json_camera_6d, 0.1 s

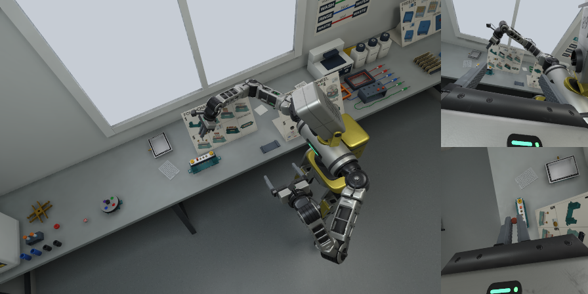R -101 -69 1615, -34 67 66, -40 -74 54, 11. L 233 101 1178, -32 -60 74, 91 -40 6, 110. Base. Camera 1629, -15 -53 -83
{"right": {"position": [-0.101, -0.069, 1.615], "rotation": [-0.850, 0.077, -0.521, -0.399, -0.739, 0.542], "gripper": 0.011}, "left": {"position": [0.233, 0.101, 1.178], "rotation": [-0.259, -0.692, -0.674, 0.913, -0.403, 0.064], "gripper": 0.110}, "base": [0.000, 0.000, 0.000]}

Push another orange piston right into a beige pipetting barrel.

{"right": {"position": [-0.105, -0.044, 1.661], "rotation": [-0.851, 0.073, -0.520, -0.396, -0.740, 0.543], "gripper": 0.000}, "left": {"position": [0.233, 0.101, 1.178], "rotation": [-0.259, -0.692, -0.674, 0.913, -0.403, 0.063], "gripper": 0.110}, "base": [0.000, 0.000, 0.000]}
